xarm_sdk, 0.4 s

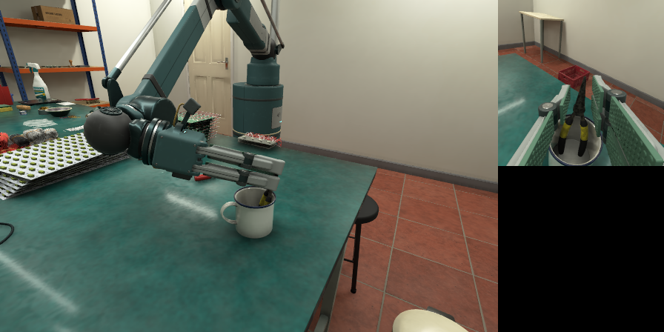R 557 -899 137, 79 55 -26, 60 -79 15, 35. Camera 776 -1317 346, -49 78 -39, 84 54 2
arm.set_servo_cartesian([557.4, -898.9, 137.3, 150.3, -72.9, 65.7])
arm.set_gripper_position(184)

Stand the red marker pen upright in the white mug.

arm.set_servo_cartesian([505.3, -901.3, 162.0, 158.9, -63.4, 59.5])
arm.set_gripper_position(255)
